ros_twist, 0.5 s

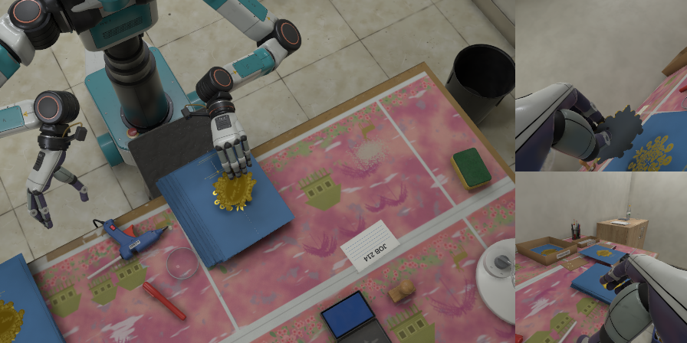R 558 -316 190, 63 4 -78, 27 -95 17, 78, tips 14 1 122, 21 94 122, 4 94 123, -13 94 119, -28 94 102. L 630 52 115, 76 -11 -64, -60 26 -76, 0, tips 15 -44 121, 21 -58 122, 4 -53 123, -13 -52 120, -28 -54 107. Camera 1123 -155 1365, -34 19 -92, 49 87 0

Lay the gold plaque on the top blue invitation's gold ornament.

right_twist: {linear: {x: 0.000, y: 0.000, z: 0.000}, angular: {x: 0.00, y: 0.00, z: 0.00}}
right_gripper: {position: 0.078}
right_thumb: {thumb_x: 0.000, thumb_y: 0.000, thumb_z: 0.000}
right_index: {index_x: 0.000, index_y: 0.000, index_z: 0.000}
right_middle: {middle_x: 0.000, middle_y: 0.000, middle_z: 0.000}
right_ring: {ring_x: 0.000, ring_y: 0.000, ring_z: 0.000}
right_little: {little_x: 0.000, little_y: 0.000, little_z: 0.000}
left_twist: {linear: {x: -0.014, y: 0.001, z: -0.051}, angular: {x: 0.03, y: 0.14, z: 0.00}}
left_gripper: {position: 0.000}
left_thumb: {thumb_x: 0.000, thumb_y: 0.000, thumb_z: 0.000}
left_index: {index_x: 0.000, index_y: 0.000, index_z: 0.000}
left_middle: {middle_x: 0.000, middle_y: 0.000, middle_z: 0.000}
left_ring: {ring_x: 0.000, ring_y: 0.000, ring_z: 0.000}
left_little: {little_x: 0.000, little_y: 0.000, little_z: 0.000}
